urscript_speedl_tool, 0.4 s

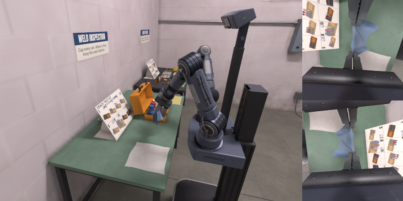R 72 545 1158, -54 80 -25, -84 -50 22, 2. L 50 544 1071, -45 86 23, 84 50 -22, 3. Base. Camera 804, 1 40 92, 100 -2 0

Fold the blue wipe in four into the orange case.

speedl(in_tool([0.004, 0.000, 0.000, 0.00, 0.00, 0.00]), a=5) # right
rq_move(248) # right
speedl(in_tool([-0.004, 0.000, -0.001, 0.00, 0.00, 0.00]), a=5) # left
rq_move(247) # left
set_base([0.000, -0.016, 0.000])
